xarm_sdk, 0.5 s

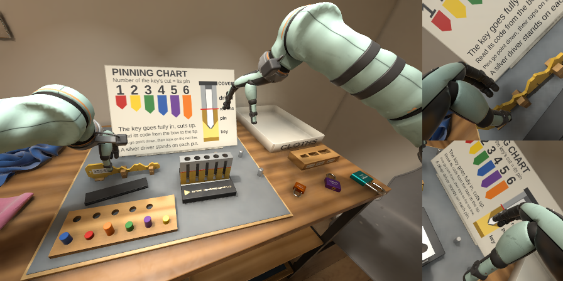R 607 -209 202, -4 3 -100, 92 38 -2, 81, tips 13 -10 103, 18 89 104, 3 90 105. L 625 116 69, -1 0 -100, -100 0 1, 35, tips 13 -15 105, 18 -63 106, 4 -63 106. Base. Head -16 17. Camera 257 -26 374, 78 -26 -57, -26 -96 9
right.set_servo_cartesian([606.8, -208.7, 202.3, -178.6, -2.6, 112.3])
right.set_gripper_position(850)
right.move_thumb(12.7, -10.5, 103.3)
right.move_index(17.8, 89.1, 104.2)
right.move_middle(3.4, 89.7, 105.2)
left.set_servo_cartesian([625.2, 116.1, 68.9, 179.4, 0.0, -90.0])
left.set_gripper_position(373)
left.move_thumb(12.8, -15.0, 104.8)
left.move_index(18.0, -63.0, 105.9)
left.move_middle(3.5, -62.8, 105.6)
base.move(0.0, 0.0, 0.0)
head.move(-15.7, 16.6)

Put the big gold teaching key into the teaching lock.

right.set_servo_cartesian([606.9, -208.7, 202.3, -178.6, -2.6, 112.3])
right.move_thumb(12.6, -10.3, 103.3)
right.move_index(17.8, 89.0, 104.3)
right.move_middle(3.4, 89.6, 105.3)
left.set_servo_cartesian([626.4, 115.6, 37.1, 179.8, -0.1, -90.0])
left.set_gripper_position(84)
left.move_thumb(13.9, -33.6, 100.9)
left.move_index(17.0, -47.7, 102.9)
left.move_middle(3.5, -52.4, 103.7)
base.move(0.1, 0.0, 0.0)
